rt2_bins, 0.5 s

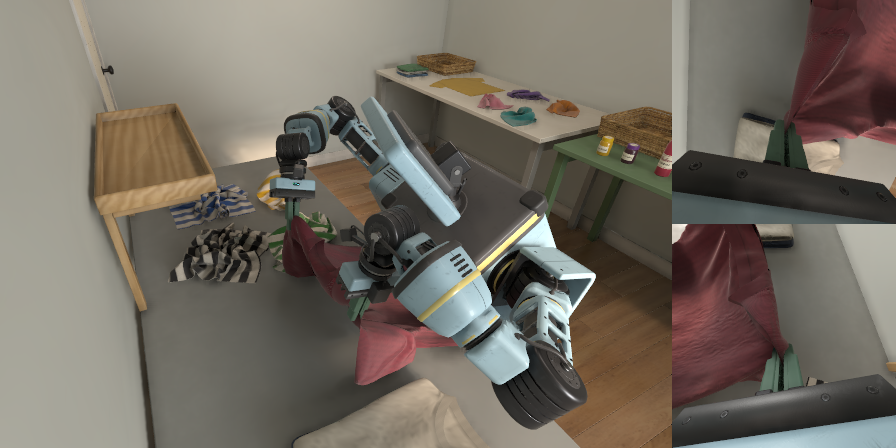R 486 -192 1024, 26 52 -81, 96 -3 29, 3. L 486 158 1036, 22 -14 -97, -98 1 -22, 2. Base. Camera 758 635 1611, -36 -75 -56, -90 43 0

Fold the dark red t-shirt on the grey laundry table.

0 168 128 130 91 101 122 254 167 129 130 129 109 128 255 128 128 128
